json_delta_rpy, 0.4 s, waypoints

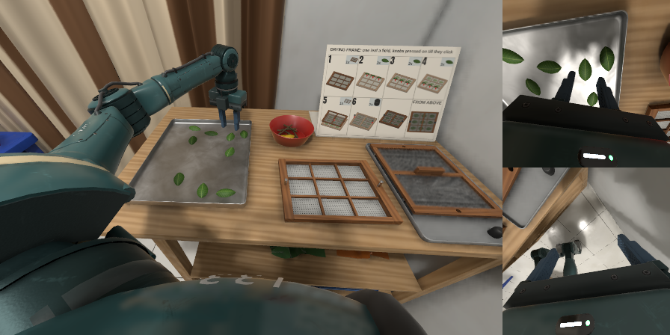R 418 -360 129, 0 0 -100, 0 -100 0, 110. L 553 413 54, 0 0 -100, 15 -99 0, 40. Base. Head 32 44. Camera 99 44 409, 61 38 -70, 53 -85 0

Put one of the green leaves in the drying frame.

{"right": {"position": {"x": 0.1, "y": -0.1, "z": 0.0}}, "left": {"position": {"x": -2.0, "y": 3.3, "z": -4.0}, "rotation": {"roll": 0.2, "pitch": 0.3, "yaw": 0.3}}, "base": {"forward": 0.0, "left": -0.1, "turn_left": 0.0}, "head": {"pan": -0.2, "tilt": 0.0}}
